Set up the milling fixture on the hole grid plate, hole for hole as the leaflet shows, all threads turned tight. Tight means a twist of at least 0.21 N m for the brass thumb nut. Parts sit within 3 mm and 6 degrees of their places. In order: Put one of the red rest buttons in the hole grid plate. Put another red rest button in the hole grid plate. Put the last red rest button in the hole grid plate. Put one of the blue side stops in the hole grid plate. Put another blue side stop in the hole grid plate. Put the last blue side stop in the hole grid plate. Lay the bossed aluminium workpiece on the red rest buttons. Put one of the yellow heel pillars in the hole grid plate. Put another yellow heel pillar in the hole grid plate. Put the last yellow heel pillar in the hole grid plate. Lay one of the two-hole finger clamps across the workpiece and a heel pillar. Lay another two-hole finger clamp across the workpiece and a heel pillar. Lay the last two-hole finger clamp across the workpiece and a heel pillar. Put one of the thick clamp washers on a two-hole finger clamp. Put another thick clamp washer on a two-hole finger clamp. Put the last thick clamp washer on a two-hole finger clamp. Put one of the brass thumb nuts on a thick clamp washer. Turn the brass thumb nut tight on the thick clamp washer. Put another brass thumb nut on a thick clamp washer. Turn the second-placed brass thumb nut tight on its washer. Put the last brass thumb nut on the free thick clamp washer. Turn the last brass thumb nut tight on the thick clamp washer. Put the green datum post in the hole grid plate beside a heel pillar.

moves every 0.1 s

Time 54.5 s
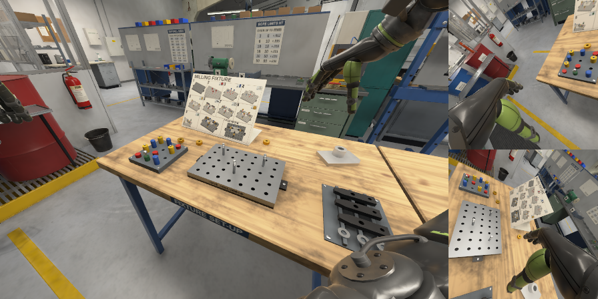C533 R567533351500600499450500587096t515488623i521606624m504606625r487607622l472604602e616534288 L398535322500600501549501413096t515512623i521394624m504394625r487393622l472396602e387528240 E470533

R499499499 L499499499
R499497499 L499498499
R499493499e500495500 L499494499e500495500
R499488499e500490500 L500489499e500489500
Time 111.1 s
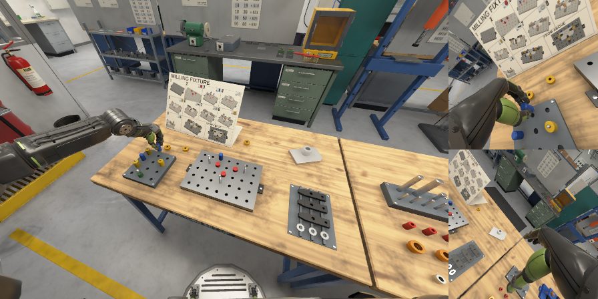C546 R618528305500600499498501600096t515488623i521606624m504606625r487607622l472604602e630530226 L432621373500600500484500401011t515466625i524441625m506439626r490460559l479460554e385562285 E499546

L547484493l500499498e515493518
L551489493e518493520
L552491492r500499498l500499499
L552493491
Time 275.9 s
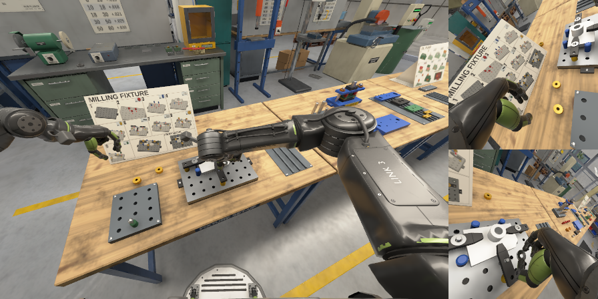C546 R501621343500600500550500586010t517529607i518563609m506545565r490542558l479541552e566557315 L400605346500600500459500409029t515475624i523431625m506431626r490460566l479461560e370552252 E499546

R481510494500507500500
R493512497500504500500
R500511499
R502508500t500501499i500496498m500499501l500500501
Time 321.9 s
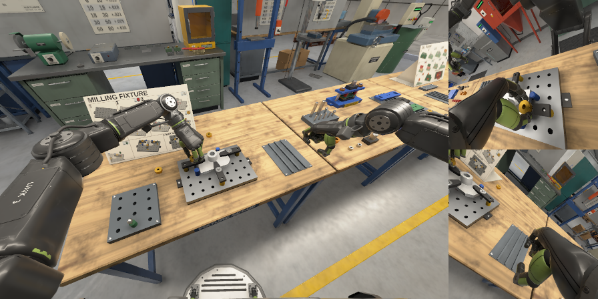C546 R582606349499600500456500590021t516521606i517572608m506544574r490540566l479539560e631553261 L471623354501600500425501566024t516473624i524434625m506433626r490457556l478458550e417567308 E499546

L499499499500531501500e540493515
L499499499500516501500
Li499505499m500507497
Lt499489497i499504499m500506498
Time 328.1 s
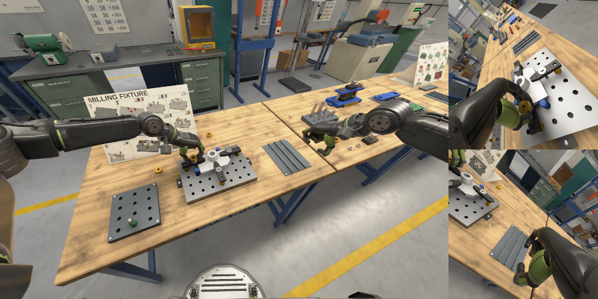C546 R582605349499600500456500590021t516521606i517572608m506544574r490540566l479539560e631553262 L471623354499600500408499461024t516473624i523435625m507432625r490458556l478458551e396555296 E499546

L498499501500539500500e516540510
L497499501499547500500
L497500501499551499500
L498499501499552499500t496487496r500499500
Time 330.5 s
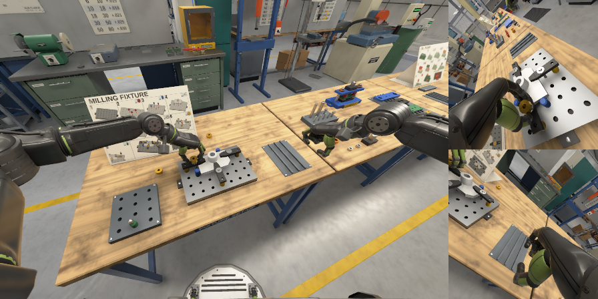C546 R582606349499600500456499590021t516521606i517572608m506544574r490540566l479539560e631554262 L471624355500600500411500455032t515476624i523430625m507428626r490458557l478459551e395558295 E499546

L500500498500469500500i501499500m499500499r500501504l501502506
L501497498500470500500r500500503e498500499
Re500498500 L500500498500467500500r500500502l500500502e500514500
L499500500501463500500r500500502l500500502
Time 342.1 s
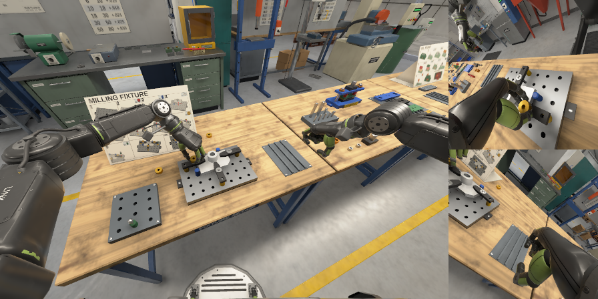C546 R582606349499600500456500590021t516521606i517572608m506544574r490540566l479539560e631553262 L471624354500600500405500533021t518471624i524435625m505433625r490457556l478459551e408566304 E499546

L499500500501504500500
L500499500501504500500
L500499500500504500500
L500499500500505500500
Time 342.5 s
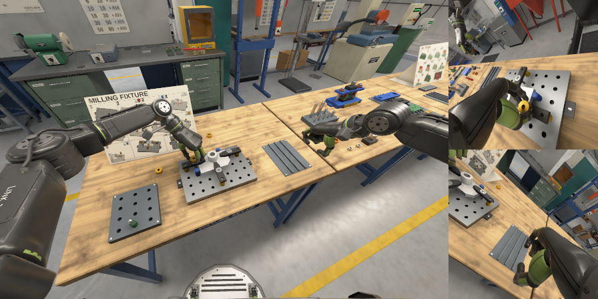C546 R582606349499600500456500590021t516521606i517572608m506544574r490540566l479539560e631553262 L471624354500600500407500537021t518471624i524435625m505433625r490457556l478459551e409566304 E499546

L500499500500505500500
L500499500500504500500
L500499500501504500500
L500499500501504500500
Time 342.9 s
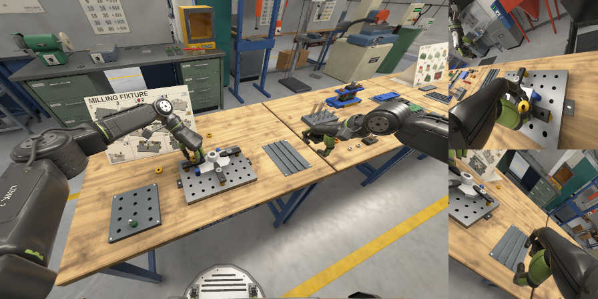C546 R582606349499600500456500590021t516521606i517572608m506544574r490540566l479539560e631553262 L471624354500600500409500541021t518471624i523435625m505433625r490457556l478459551e411566305 E499546

L500499500500504500500
L499499499500500500500
hold
hold
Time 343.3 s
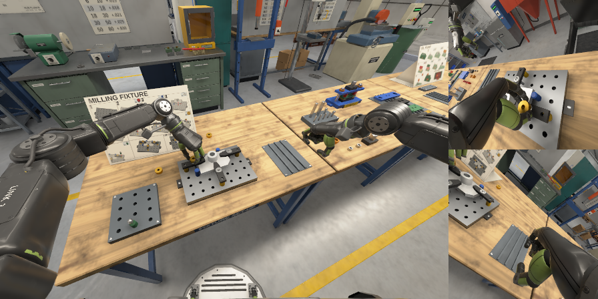C546 R582606349499600500456500590021t516521606i517572608m506544574r490540566l479539560e631553262 L470624354500600500409500541021t517471624i523436625m505433626r490457556l478459551e410566305 E499546

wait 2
Lt492477492i499510497m501514495
Lt497493498i500503499m501504499
Lt500501500i500499500m500499500
Lt500503500i500496500m500496500
Lt498506500i499495500m500495500
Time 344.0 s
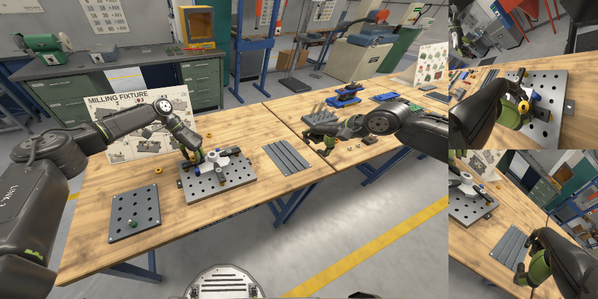C546 R582606349499600500456500590021t516521606i517572608m506544574r490540566l479539560e631553262 L470624354500600500409500541027t519474624i524433625m505430626r490457556l478459551e410566305 E499546

L499499499500500500500t497509500i500491500m501492499r500501502l500501501
Lt497507500i500494500m501496499r500502506l501502505
Lt498503500r500502504l500501504
L499497498m501501500r500502506l500501503
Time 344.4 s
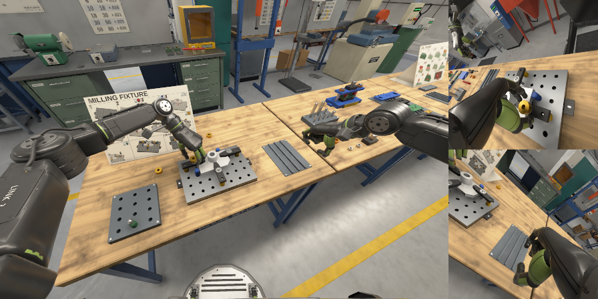C546 R582606349499600500456500590021t516521606i517572608m506544574r490540566l479539560e631553261 L470624354500600500409500541040t516481624i524426625m506425625r490459560l478460555e410566305 E499546

L499489499r500501505l501502503
L498480499501497500500
L492479497501487500500l501501502
L484482496500476500500r500500501l500500501
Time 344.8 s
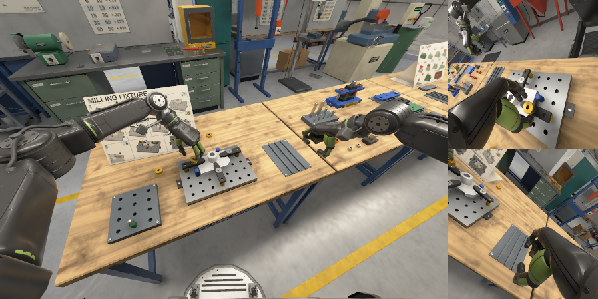C546 R582606349499600500456500590021t516521606i517572608m506544574r490540566l479539560e631553261 L468617354499600501404499528039t515480624i524426625m506426625r490460565l479462558e406563303 E499546

L473484495500469499500e461488474
L464486494500466499500r500500501l500499501e457486466
L456488493500464500500
L453489492500464500500l500499501
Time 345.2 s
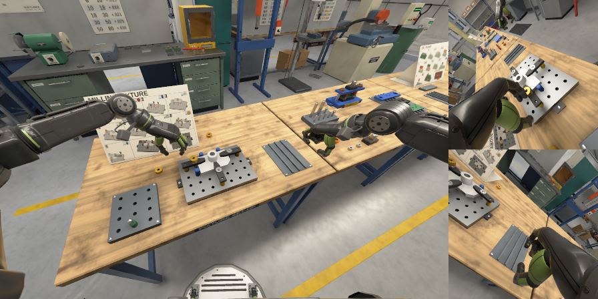C546 R582606349499600500456500590021t516521606i517572608m506544574r490540566l479539560e631553261 L452611352500600501403500476039t515480624i524426625m506426625r490460566l479461559e388557288 E499546

L455491492500465500500
L459494493499465500500
L460494494500464500500
L460494493500465500500e483492466
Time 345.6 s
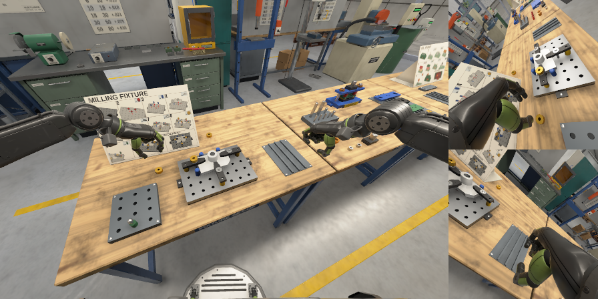C546 R582606349499600500456500590021t516521606i517572608m506544574r490540566l479539560e631553262 L433608349500600501429500429039t515480624i524426625m506426625r490460566l479461559e376555271 E499546

L461493493500470500500
L465494494500476500500
L474496495500484500500
L482497497500491500500
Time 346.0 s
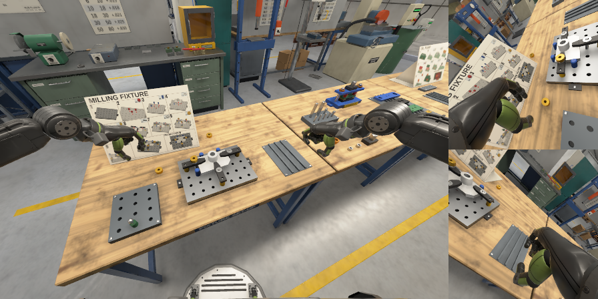C546 R582606349499600500456500590021t516521606i517572608m506544574r490540566l479539560e631553262 L420606348500600501455501411039t515480624i524426625m506426625r490460566l479461559e371554260 E499546

L489497498499495500500
L493498498499497500500
hold
hold
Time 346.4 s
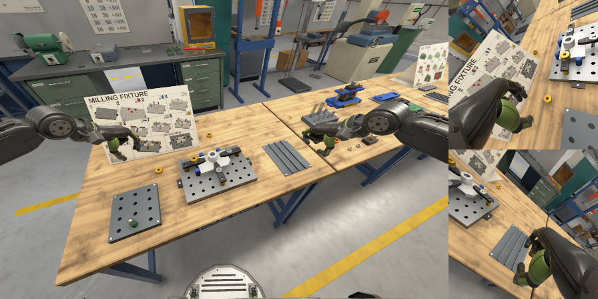C546 R582606349499600500456500590021t516521606i517572608m506544574r490540566l479539560e631553262 L417606347500600500458500409039t515480624i524426625m506426625r490460566l479461559e371554258 E499546

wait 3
L501499499
hold
L501499499
hold
hold
B500500501
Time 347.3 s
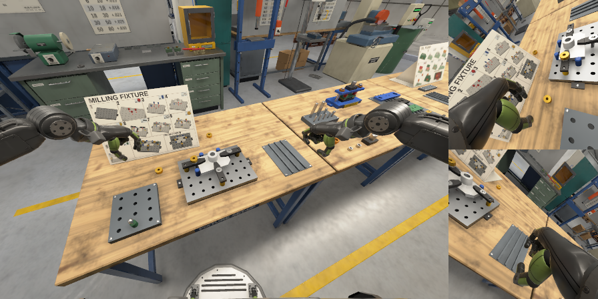C546 R582606349499600500456500590021t516521606i517572608m506544574r490540566l479539560e631553262 L417606347500600500458500409039t515480624i524426625m506426625r490460566l479461559e371554258 E499546

B500500509
B500500522
B499500536
B499500548
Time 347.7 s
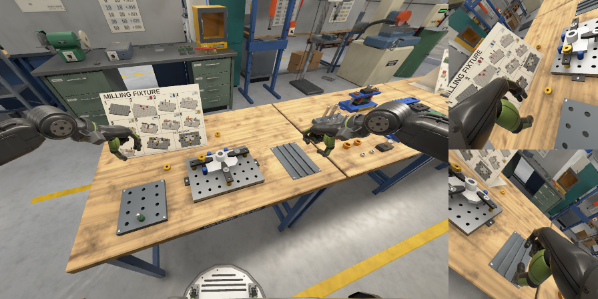C546 R582606349499600500456500590021t516521606i517572608m506544574r490540566l479539560e632553259 L417606347500600500458500409039t515480624i524426625m506426625r490460566l479461559e371554261 E499546

B499501558
B499501565
B499500570
B499500572
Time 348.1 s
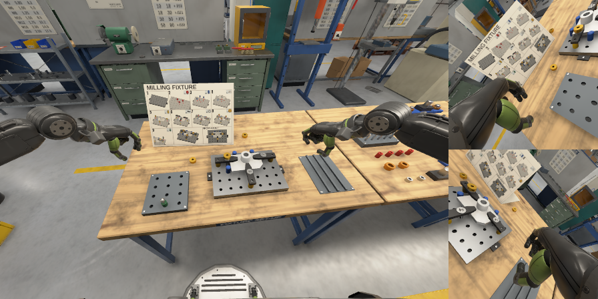C546 R582606349499600500456500590021t516521606i517572608m506544574r490540566l479539560e633553258 L417606347500600500458500409039t515480624i524426625m506426625r490460566l479461559e372554262 E499546

B499500570
B499500565
B499500558
B499500548
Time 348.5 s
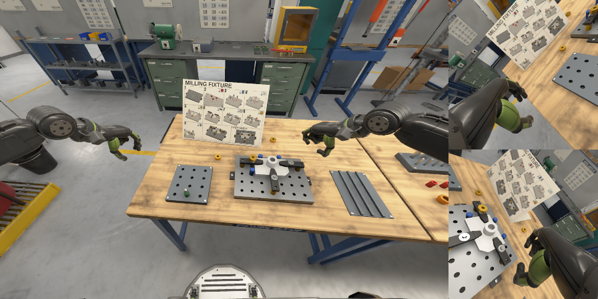C546 R582606349499600500456500590021t516521606i517572608m506544574r490540566l479539560e632553260 L417606347500600500458500409039t515480624i524426625m506426625r490460566l479461559e371554261 E499546

B499500535
B500501522
hold
hold
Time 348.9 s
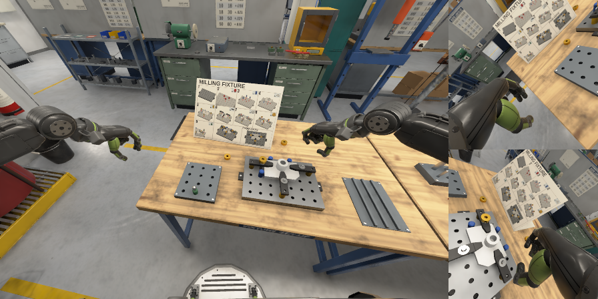C546 R582606349500600500456500590021t516521606i517572608m506544574r490540566l479539560e631553262 L418606347500600500458500409039t515480624i524426625m506426625r490460566l479461559e371554258 E499546

hold
hold
hold
hold
hold
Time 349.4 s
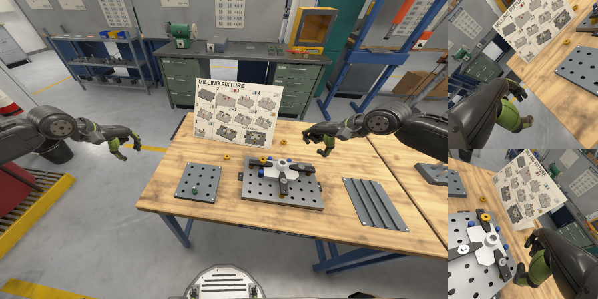C546 R582606349499600500456500590021t516521606i517572608m506544574r490540566l479539560e631553262 L417606347500600500458500409039t515480624i524426625m506426625r490460566l479461559e371554258 E499546

E497500
E479500
E452500
E428500
